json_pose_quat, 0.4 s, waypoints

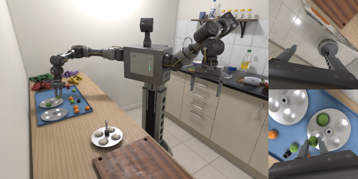R 553 -528 71, 19 9 -98, 38 -92 -1, 30. L 388 527 320, 0 0 -100, 0 -100 0, 110. Base. Camera 1187 655 643, -76 -52 -39, -57 82 0
{"right": {"position": [0.553, -0.528, 0.071], "rotation": [0.025, -0.975, -0.194, -0.102], "gripper": 0.030}, "left": {"position": [0.388, 0.527, 0.320], "rotation": [0.000, 1.000, 0.000, 0.000], "gripper": 0.110}, "base": [0.000, 0.000, 0.000]}

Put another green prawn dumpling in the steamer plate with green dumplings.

{"right": {"position": [0.559, -0.539, 0.070], "rotation": [0.021, -0.975, -0.194, -0.103], "gripper": 0.028}}
